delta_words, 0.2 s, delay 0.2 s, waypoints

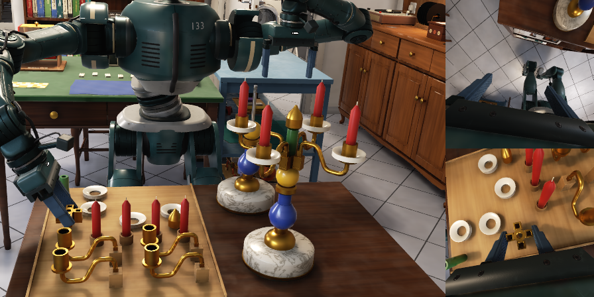R -269 500 891, 50 86 8, 16 0 -99, 49. L 188 291 1326, 0 100 0, -98 0 -20, 110. Base. Camera 543, 2 36 93, 100 -7 0

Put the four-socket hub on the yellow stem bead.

R right 50 up 63 away 37 cw 7 close 10 L right 0 B500500500
